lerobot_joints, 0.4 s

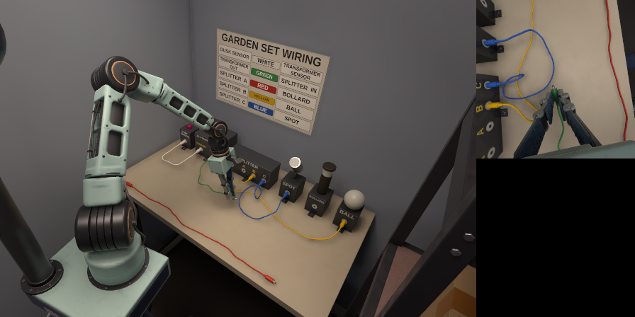R joints -35 46 -51 110 30 41 64, 489 -105 71, -1 -25 -97, -100 6 0, 13. Torso joints 344. Base. Camera -257 -420 857, 74 29 -60, 40 -91 6
{"j1.pos": -34.8, "j2.pos": 45.7, "j3.pos": -51.1, "j4.pos": 109.7, "j5.pos": 30.1, "j6.pos": 40.7, "j7.pos": 63.7, "grip.pos": 9, "t1.pos": 344.4, "forward.pos": 0.0, "left.pos": 0.0, "turn_left.pos": 0.0}

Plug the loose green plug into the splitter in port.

{"j1.pos": -34.7, "j2.pos": 42.9, "j3.pos": -47.1, "j4.pos": 108.4, "j5.pos": 26.1, "j6.pos": 37.8, "j7.pos": 52.9, "grip.pos": 0, "t1.pos": 344.4, "forward.pos": -0.1, "left.pos": 0.0, "turn_left.pos": 0.0}
